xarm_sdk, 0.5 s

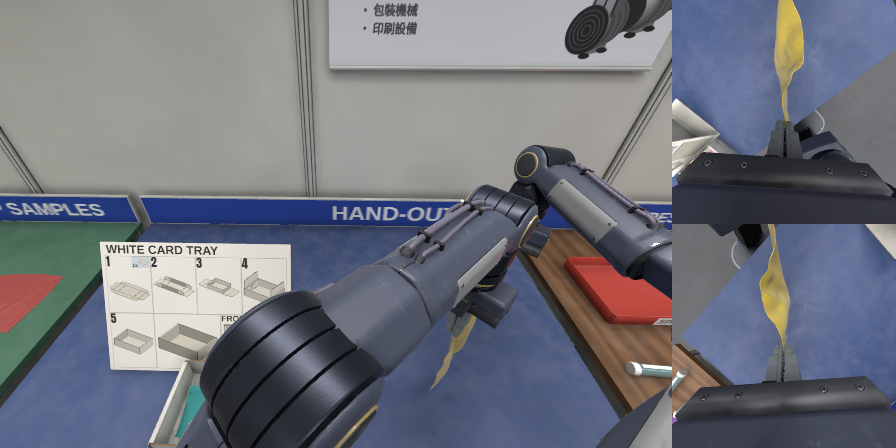R 508 -323 1047, -18 16 -97, 67 74 0, 2. L 372 -200 1059, -1 1 -100, -73 -68 0, 1. Base. Camera 60 -2 1512, 80 0 -61, 0 -100 0
right.set_servo_cartesian([507.6, -322.5, 1047.1, 179.9, -13.9, 138.1])
right.set_gripper_position(14)
left.set_servo_cartesian([372.0, -200.1, 1058.9, 180.0, 0.5, -47.3])
left.set_gripper_position(11)
base.move(0.0, 0.0, 0.0)

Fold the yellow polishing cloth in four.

right.set_servo_cartesian([512.4, -327.1, 1048.3, 179.9, -12.1, 138.0])
right.set_gripper_position(0)
left.set_servo_cartesian([374.9, -202.6, 1052.2, 179.9, 0.2, -42.0])
left.set_gripper_position(0)
base.move(0.2, 0.0, 0.0)
